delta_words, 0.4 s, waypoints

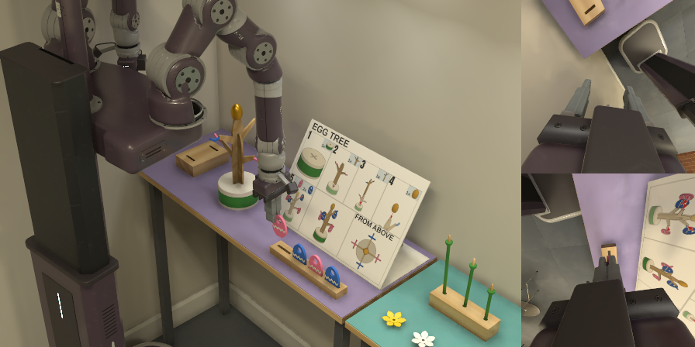R 28 1239 1713, 3 100 -1, 70 -2 71, 6. L -364 1039 2025, 0 100 1, -2 1 -100, 61. Base. Camera 2130, 0 54 84, 100 0 0

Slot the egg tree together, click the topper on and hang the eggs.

R left 71 up 112 away 61 tipnear 4 ccw 24 tipright 5 close 6 L left 1 away 1 tipaway 0 B500500500
